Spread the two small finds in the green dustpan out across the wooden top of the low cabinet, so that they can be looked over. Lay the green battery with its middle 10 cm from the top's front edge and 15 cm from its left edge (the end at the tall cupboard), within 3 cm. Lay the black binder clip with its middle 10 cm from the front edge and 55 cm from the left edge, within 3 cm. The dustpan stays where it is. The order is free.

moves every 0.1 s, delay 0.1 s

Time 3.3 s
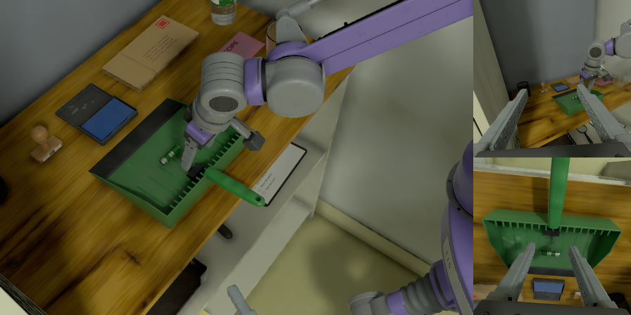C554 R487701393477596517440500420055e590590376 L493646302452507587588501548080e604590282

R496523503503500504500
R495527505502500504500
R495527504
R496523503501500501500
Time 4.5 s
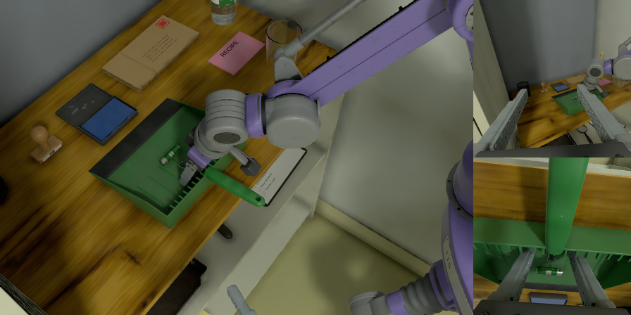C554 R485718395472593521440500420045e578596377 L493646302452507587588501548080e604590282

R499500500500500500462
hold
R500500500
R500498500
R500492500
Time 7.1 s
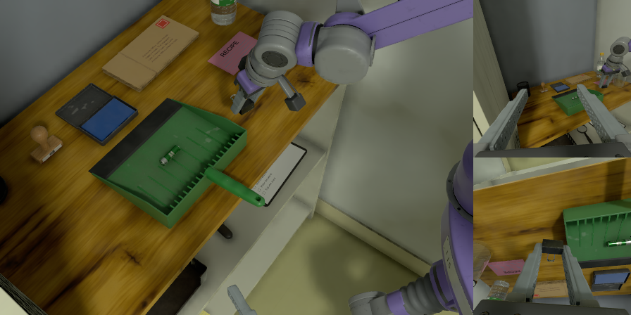C554 R511701424479594528419499441031e602587377 L494646302452507587588501548080e604590282

R507530508500503500500
R503528503
R501523500
R500517499
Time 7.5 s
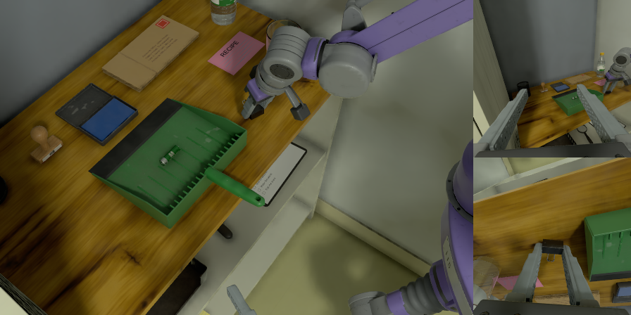C554 R515713429480593530416500446031e594589381 L493646302452507587588501548080e604590282

R500512500500500499517
R500506500
hold
hold
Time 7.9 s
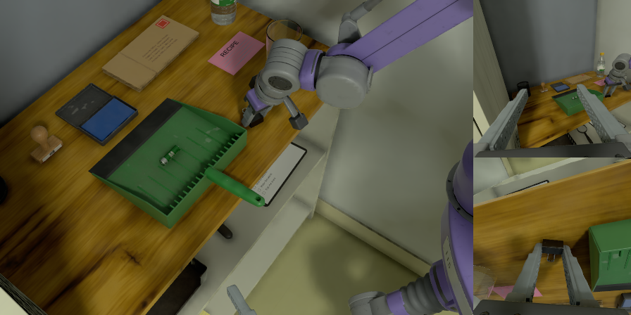C554 R515719429481594530416500446035e589591382 L493646302452507587588501548080e604590282

hold
hold
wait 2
R500493500
R501485499499501500500
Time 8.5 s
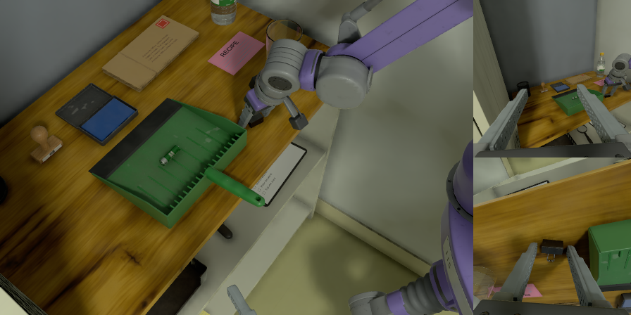C554 R515719429481594530416501446048e589591382 L493646302452507587588501548080e604590282

R503475496494506501500
R502467494488512501500
R498464492483517501500
R492465489479521501497
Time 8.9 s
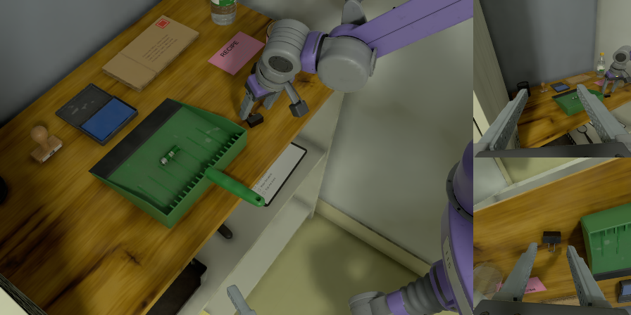C554 R516709427483596523412495453048e598588379 L493646302452507587588501548080e604590282

R483471487477522501500
R476479486477522501500
R470488487478522501497
R466495487478522501494
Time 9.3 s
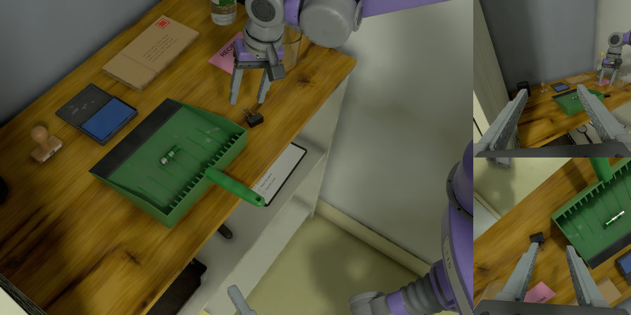C554 R510696422485599497402484487045e598588380 L493646302452507587588501548080e604590282

R465499487477522501500
R465500487477522501500
R464501487478522501500
R463502487478522501500
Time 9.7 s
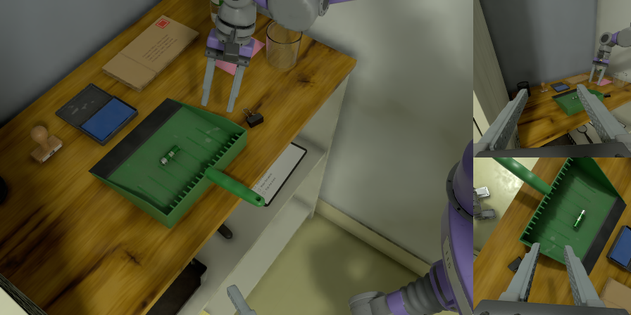C554 R495695416478593471404485524039e587592387 L493646302452507587588501548080e604590282

R464504487480520502500
R468507488482518502497
R477510490487513501500
R487511493491509501500
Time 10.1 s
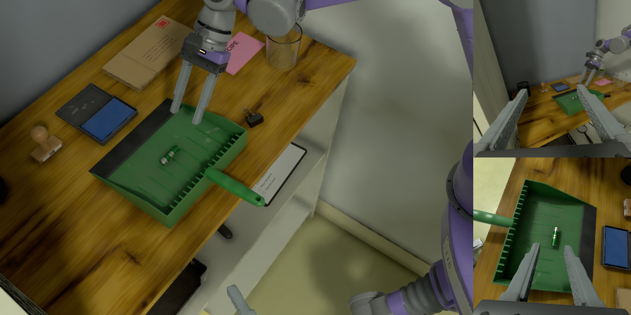C554 R480697411465581453416496555039e578598393 L493646302452507587588501548080e604590282

R495507496
hold
R500500500500500500500
hold
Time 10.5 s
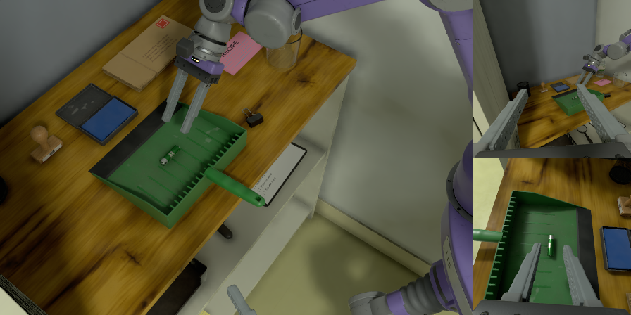C554 R476700409461577450421500562036e575600395 L493646302452507587588501548080e604590282

hold
hold
R498507497
R496515494
R493524491500499500500
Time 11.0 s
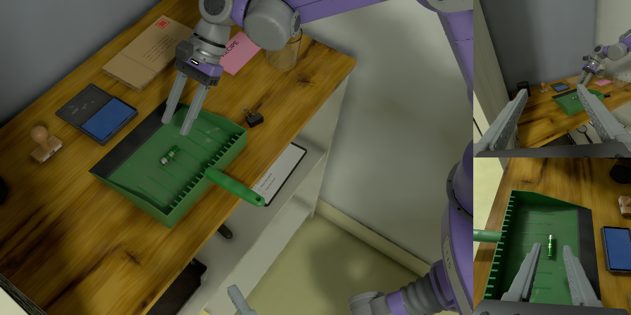C554 R476702408461577450421500562036e574600395 L494646302452507587588501548080e604590282

R492529490
R492528490
R494523492
R496517494
